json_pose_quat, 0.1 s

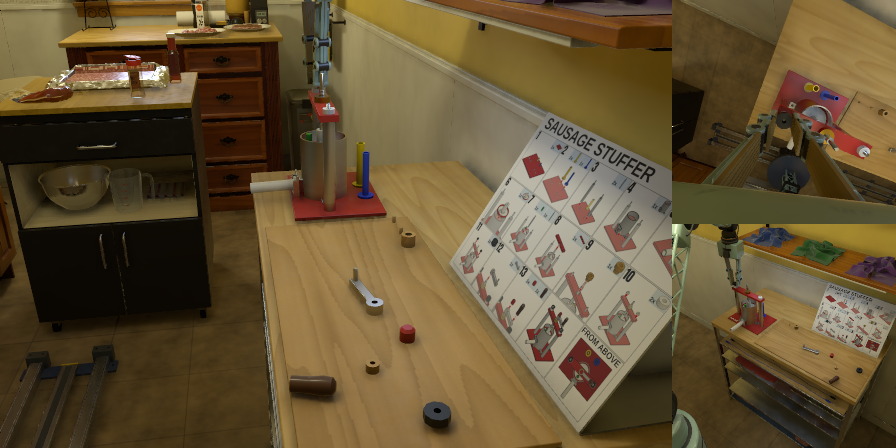R 833 417 1125, 0 -1 -100, 26 -97 1, 29. Base. Camera 656 -946 1378, 14 90 -41, 99 -16 -1
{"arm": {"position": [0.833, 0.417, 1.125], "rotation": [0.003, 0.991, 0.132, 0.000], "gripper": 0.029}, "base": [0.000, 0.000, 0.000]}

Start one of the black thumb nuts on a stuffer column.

{"arm": {"rotation": [0.003, 0.994, 0.108, 0.000], "gripper": 0.000}}
